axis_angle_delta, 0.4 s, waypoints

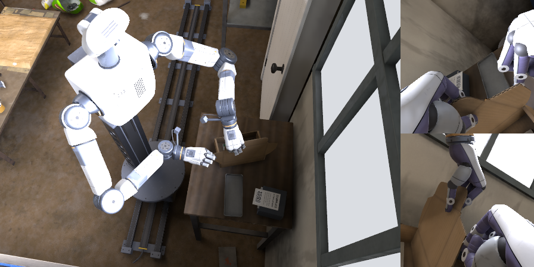R 474 83 151, 58 46 -67, 67 20 72, 0, tips 21 44 80, 18 47 124, 6 43 74, -10 41 66, -22 39 60. L 529 152 193, 13 14 -98, -72 69 0, 0, tips 16 -38 124, 21 -50 126, 3 -50 125, -13 -49 121, -27 -48 109. Base. Camera 812 -361 1435, -32 35 -88, 77 63 -3

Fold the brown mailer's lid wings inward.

right position: -0.9 2.2 0.0; rotation: 0.93 -0.09 0.37 0.1; thumb: 0.1 0.0 0.0; index: -0.1 0.1 0.1; middle: 0.0 0.0 0.0; ring: 0.0 0.0 0.1; little: 0.0 0.0 0.0
left position: 0.0 0.0 0.0; rotation: 0.28 -0.30 0.91 0.1; thumb: 0.4 -3.1 -1.6; index: -0.2 1.7 -0.9; middle: 0.2 0.8 -0.4; ring: 0.1 0.5 -0.2; little: 0.0 0.0 0.0
base: 0.0 0.0 0.0
